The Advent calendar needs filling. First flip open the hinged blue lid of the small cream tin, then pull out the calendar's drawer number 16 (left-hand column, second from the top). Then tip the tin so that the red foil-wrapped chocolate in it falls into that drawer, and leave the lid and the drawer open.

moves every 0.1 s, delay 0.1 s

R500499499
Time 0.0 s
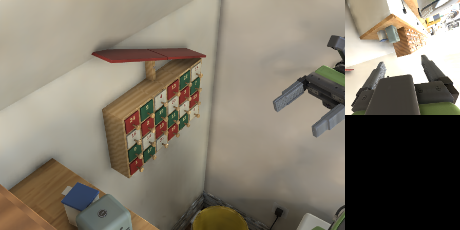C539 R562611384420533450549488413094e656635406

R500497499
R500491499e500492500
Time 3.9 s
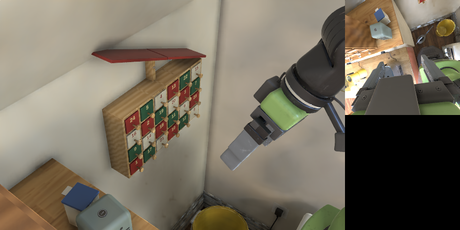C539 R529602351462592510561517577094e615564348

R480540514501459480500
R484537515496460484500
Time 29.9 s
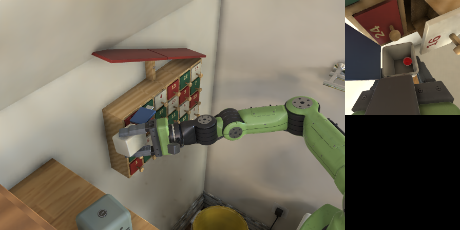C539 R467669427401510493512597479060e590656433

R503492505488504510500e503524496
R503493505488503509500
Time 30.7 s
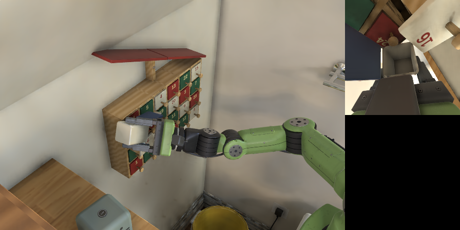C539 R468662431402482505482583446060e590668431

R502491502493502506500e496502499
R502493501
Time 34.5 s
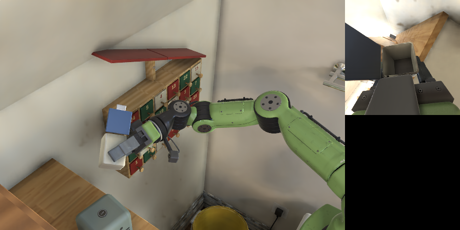C539 R462657397428506431462580546060e566641426

R499498486516490505500
R498498486516490506500
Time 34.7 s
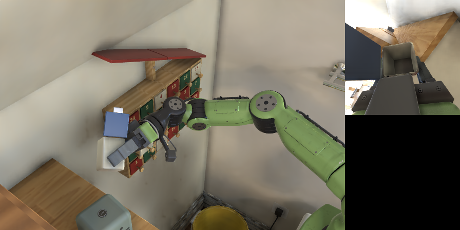C539 R462657394434513426454571554060e561639423

R498498487516489506500
R499499487516489505500
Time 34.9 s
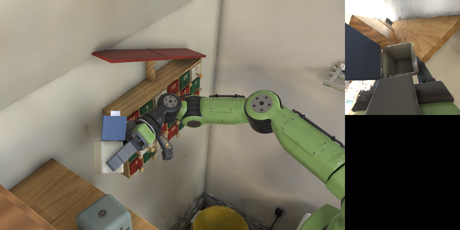C539 R461657391439519423446562558060e557637420

R499499487516490505500
R499499487516490506500
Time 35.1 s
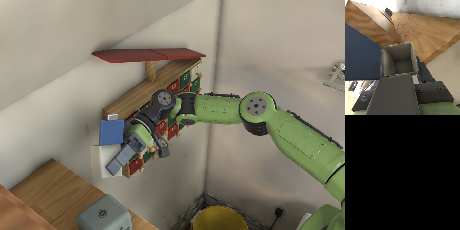C539 R461657388445526421440553560060e553635417

R499498488516490506500
R499499488516490505500
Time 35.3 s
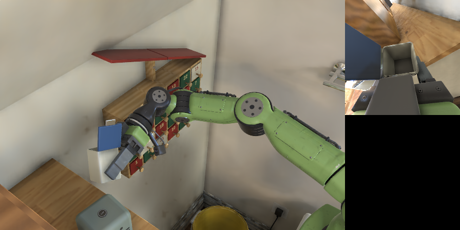C539 R460657386448531420435546560060e552635415

R499498488516490505500
R499499489516490506500
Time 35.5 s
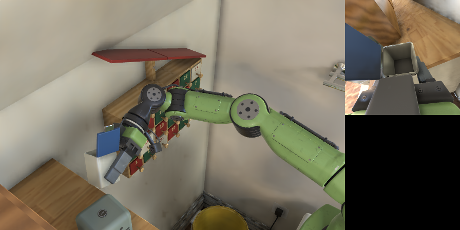C539 R459657383454540421427533560060e547632410

R499499489516490506500
R499499489516490506500
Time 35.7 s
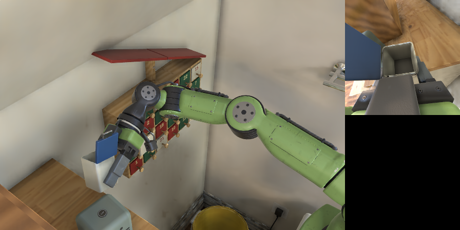C539 R459657381458548423421523557060e544631406

R498500488516490505500
R496503485516491505500
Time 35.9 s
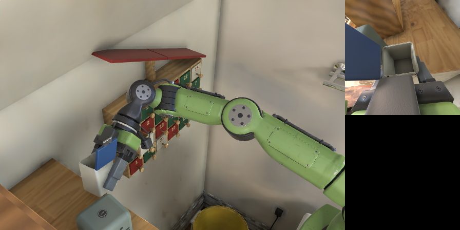C539 R458657379460553425418516555060e542630404

R493508481514492505500
R490515477508495503500
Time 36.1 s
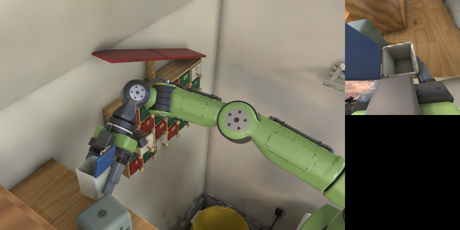C539 R457658375464562430413504549060e538628398

R488520475503498501500
R491519481
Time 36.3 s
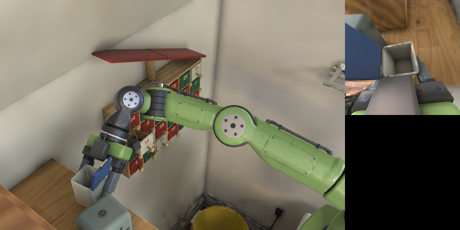C539 R454662370465564432411501546060e535630395

R496514491
R501506498
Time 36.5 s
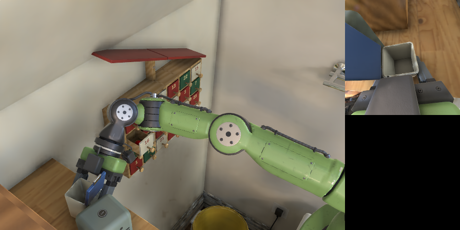C539 R452666367465565432411501546060e535631394

hold
hold
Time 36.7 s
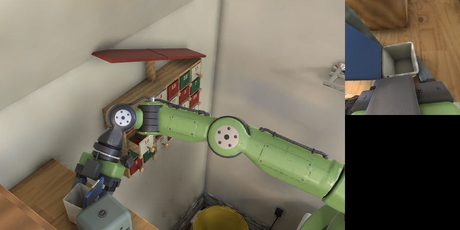C539 R451668366465564432411500546060e534632393

R502499499
R502499499500500501516
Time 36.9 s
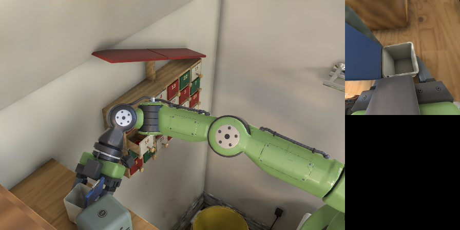C539 R452668366465564432411500546060e534631393

hold
R503499500500500500500
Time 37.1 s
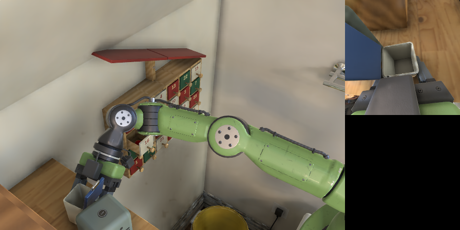C539 R451668366465564432411500546060e534631393

hold
R503497502
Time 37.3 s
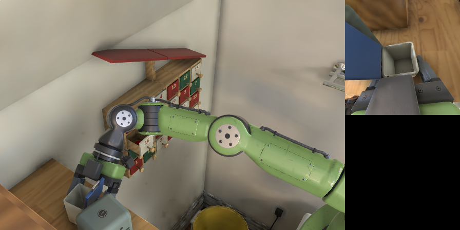C539 R452668366465564432411500546076e535631394

R507494510
R513489520
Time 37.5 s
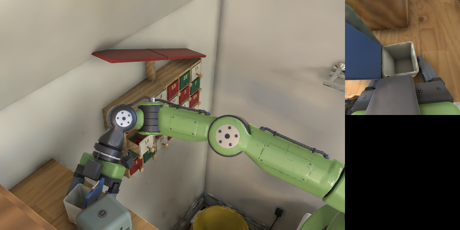C539 R452667367465564432411500546076e535631394

R522483531
R529480537
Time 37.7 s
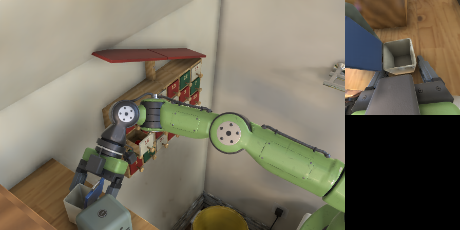C539 R454666370465564432411500546076e536630396

R537479534
R541479525
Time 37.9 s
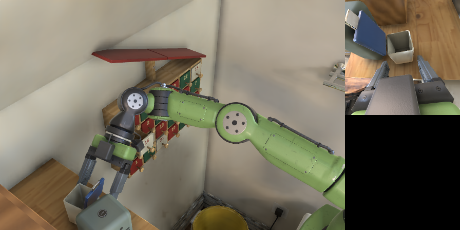C539 R459662378465564432411500546076e541627401

R536483515
R526489508
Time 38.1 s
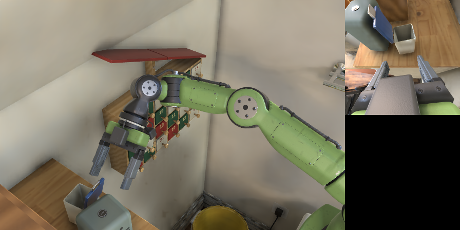C539 R467658384464564432411500546076e548620407

R514495503
hold
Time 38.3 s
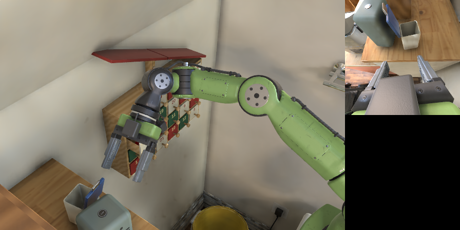C539 R473655386464564432411500546076e552615409

hold
hold
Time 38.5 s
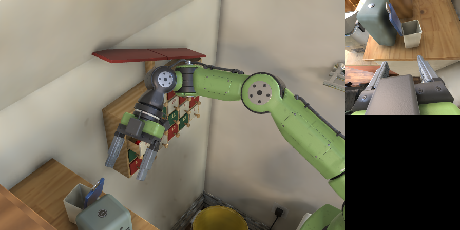C539 R474655386465564432411500546076e553615410

R502498500
hold
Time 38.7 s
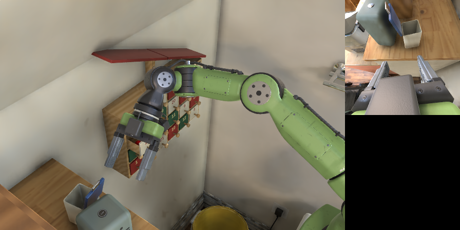C539 R473655386465564432411500546076e553615410

hold
hold
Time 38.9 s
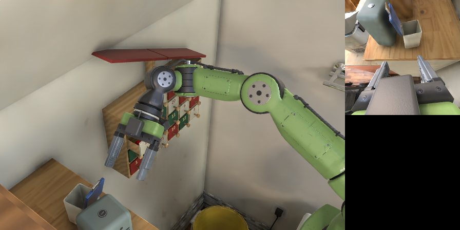C539 R473655386465564432411500546076e553615410

hold
hold
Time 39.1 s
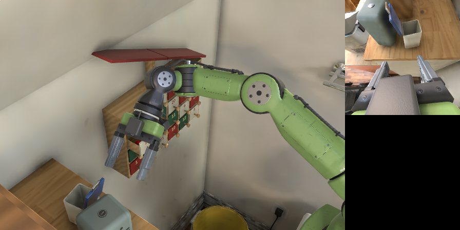C539 R473655387465564432411500546076e553615410

hold
hold
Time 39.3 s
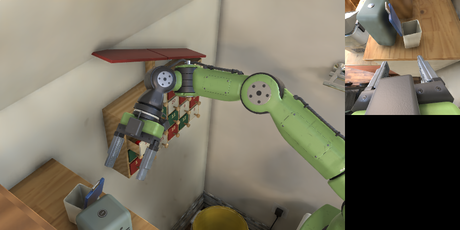C539 R473655387465564432411500546076e553615410

hold
hold
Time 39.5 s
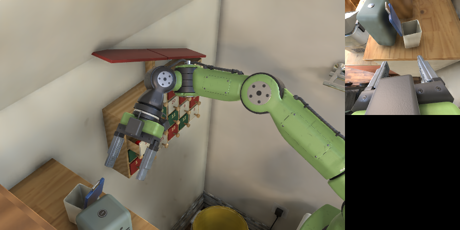C539 R473655386465564432411500546076e553615410

done
